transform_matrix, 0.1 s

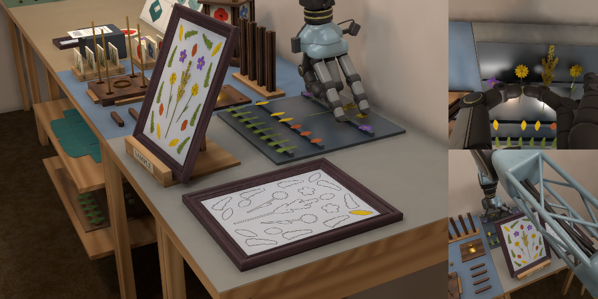R 909 163 31, 7 0 -100, 5 -100 0, 2, tips 0 -15 157, 30 118 162, 0 10 159, -30 119 162. Camera 252 -1013 560, 30 85 -44, 93 -36 -4
matrix: 0.996 0.050 0.072 0.909 0.050 -0.999 -0.001 0.163 0.071 0.005 -0.997 0.031; gripper: 0.002; thumb: 0.000 -0.015 0.157; index: 0.030 0.118 0.162; middle: 0.000 0.010 0.159; ring: -0.030 0.119 0.162

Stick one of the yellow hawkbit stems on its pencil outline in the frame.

matrix: 0.996 0.063 0.069 0.900 0.063 -0.998 -0.004 0.142 0.069 0.008 -0.998 0.044; gripper: 0.001; thumb: 0.000 -0.014 0.157; middle: 0.000 0.009 0.159; ring: -0.030 0.118 0.163
